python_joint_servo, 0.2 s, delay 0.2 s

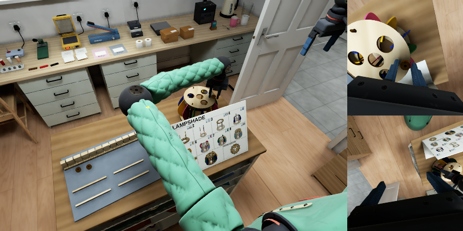R joints 144 63 -121 113 -63 98 -135, 630 -393 535, 0 0 -100, 0 100 0, 110. L joints 93 18 -99 88 92 -82 -141, 810 -85 188, 0 0 -100, -52 -86 0, 33. Torso joints 753. Base. Camera 107 410 970, 61 -22 -76, -31 -95 3
right.servo_j([2.515, 1.106, -2.118, 1.969, -1.099, 1.716, -2.357])
right.gripper.move(0.110)
left.servo_j([1.615, 0.309, -1.721, 1.540, 1.613, -1.432, -2.462])
left.gripper.move(0.033)
torso.move(0.753)
base.move(0.000, 0.000, 0.000)

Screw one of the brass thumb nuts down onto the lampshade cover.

left.servo_j([1.623, 0.309, -1.732, 1.539, 1.624, -1.421, -1.568])
